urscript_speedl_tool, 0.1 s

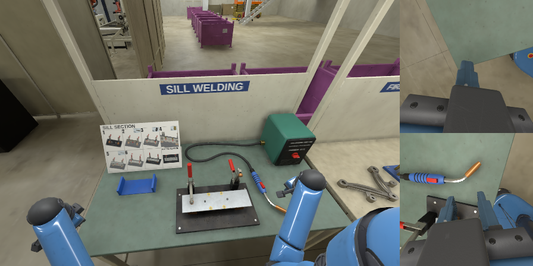R 415 688 348, 14 96 23, 41 15 -90, 38. L -486 687 241, -18 96 21, 85 26 -46, 0. Base. Camera 913, 0 66 75, 100 0 0

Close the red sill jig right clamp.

speedl(in_tool([0.000, 0.000, 0.000, 0.00, 0.00, 0.00]), a=5) # right
rq_move(152) # right
speedl(in_tool([0.000, 0.000, 0.000, 0.00, 0.00, 0.00]), a=5) # left
rq_move(255) # left
set_base([-0.080, -0.193, 0.34])
